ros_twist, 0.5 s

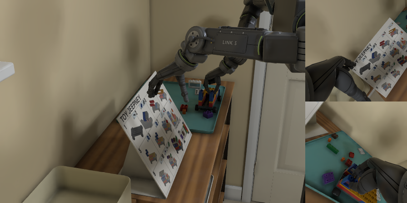R 310 -334 885, 1 -1 -100, 95 -31 1, 10, tips 13 26 104, 20 48 106, 6 49 105, -9 36 47, -18 35 43. L 483 259 1118, 0 0 -100, -91 42 0, 81, tips 13 10 103, 18 -89 104, 3 -90 105, -11 -90 102, -24 -88 86. Base. Camera 465 1296 1570, 6 -91 -41, -100 -6 -1

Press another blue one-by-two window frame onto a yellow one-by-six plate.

right_twist: {linear: {x: 0.000, y: 0.002, z: -0.012}, angular: {x: 0.00, y: 0.00, z: 0.00}}
right_gripper: {position: 0.000}
right_thumb: {thumb_x: 0.002, thumb_y: 0.008, thumb_z: -0.004}
right_index: {index_x: 0.000, index_y: -0.006, index_z: -0.004}
right_middle: {middle_x: 0.000, middle_y: -0.006, middle_z: -0.002}
right_ring: {ring_x: 0.000, ring_y: 0.000, ring_z: 0.000}
right_little: {little_x: 0.000, little_y: 0.000, little_z: 0.000}
left_twist: {linear: {x: 0.000, y: 0.001, z: 0.000}, angular: {x: 0.00, y: 0.00, z: 0.00}}
left_gripper: {position: 0.081}
left_thumb: {thumb_x: 0.000, thumb_y: 0.000, thumb_z: 0.000}
left_index: {index_x: 0.000, index_y: 0.000, index_z: 0.000}
left_middle: {middle_x: 0.000, middle_y: 0.000, middle_z: 0.000}
left_ring: {ring_x: 0.000, ring_y: 0.000, ring_z: 0.000}
left_little: {little_x: 0.000, little_y: 0.000, little_z: 0.000}
cmd_vel: {linear: {x: 0.000, y: 0.000}, angular: {z: 0.000}}
